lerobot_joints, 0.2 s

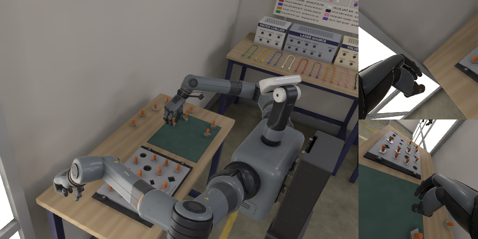R joints 50 72 -46 99 110 -65 -45, 578 -228 86, 0 1 -100, 26 97 1, 22, tips 17 27 124, 25 66 124, 6 66 125, -13 40 66. L joints 50 119 -57 120 94 -41 26, 522 456 187, 0 0 -100, -100 0 0, 23, tips 17 -27 124, 25 -66 125, 6 -66 124, -13 -40 66. Torso joints 636. Base. Camera -109 901 1043, 41 -71 -58, -82 -56 10
{"right_j1.pos": 50.1, "right_j2.pos": 71.9, "right_j3.pos": -45.6, "right_j4.pos": 99.3, "right_j5.pos": 109.5, "right_j6.pos": -65.0, "right_j7.pos": -44.6, "right_grip.pos": 23, "right_thumb_x.pos": 16.7, "right_thumb_y.pos": 27.4, "right_thumb_z.pos": 123.6, "right_index_x.pos": 25.3, "right_index_y.pos": 66.1, "right_index_z.pos": 124.5, "right_middle_x.pos": 5.6, "right_middle_y.pos": 66.1, "right_middle_z.pos": 124.7, "right_ring_x.pos": -13.1, "right_ring_y.pos": 40.3, "right_ring_z.pos": 66.3, "left_j1.pos": 50.1, "left_j2.pos": 118.9, "left_j3.pos": -56.9, "left_j4.pos": 120.0, "left_j5.pos": 94.2, "left_j6.pos": -40.7, "left_j7.pos": 25.6, "left_grip.pos": 23, "left_thumb_x.pos": 16.8, "left_thumb_y.pos": -27.0, "left_thumb_z.pos": 123.7, "left_index_x.pos": 25.2, "left_index_y.pos": -65.9, "left_index_z.pos": 124.6, "left_middle_x.pos": 5.6, "left_middle_y.pos": -66.1, "left_middle_z.pos": 124.2, "left_ring_x.pos": -13.1, "left_ring_y.pos": -40.3, "left_ring_z.pos": 66.5, "t1.pos": 635.8, "forward.pos": 0.0, "left.pos": 0.0, "turn_left.pos": 0.0}

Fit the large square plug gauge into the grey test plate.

{"right_j1.pos": 51.1, "right_j2.pos": 70.0, "right_j3.pos": -44.5, "right_j4.pos": 89.7, "right_j5.pos": 110.7, "right_j6.pos": -69.4, "right_j7.pos": -51.5, "right_grip.pos": 24, "right_thumb_x.pos": 16.8, "right_thumb_y.pos": 27.1, "right_thumb_z.pos": 123.6, "right_index_x.pos": 25.6, "right_index_y.pos": 65.7, "right_index_z.pos": 124.5, "right_middle_x.pos": 5.6, "right_middle_y.pos": 66.0, "right_middle_z.pos": 124.7, "right_ring_x.pos": -13.2, "right_ring_y.pos": 40.3, "right_ring_z.pos": 66.4, "left_j1.pos": 50.1, "left_j2.pos": 118.9, "left_j3.pos": -56.8, "left_j4.pos": 120.0, "left_j5.pos": 94.2, "left_j6.pos": -40.7, "left_j7.pos": 25.6, "left_grip.pos": 23, "left_thumb_x.pos": 16.9, "left_thumb_y.pos": -26.9, "left_thumb_z.pos": 123.8, "left_index_x.pos": 24.8, "left_index_y.pos": -66.2, "left_index_z.pos": 125.3, "left_middle_x.pos": 5.6, "left_middle_y.pos": -66.1, "left_middle_z.pos": 124.2, "left_ring_x.pos": -13.4, "left_ring_y.pos": -40.7, "left_ring_z.pos": 66.0, "t1.pos": 635.8, "forward.pos": 0.0, "left.pos": 0.0, "turn_left.pos": 0.0}
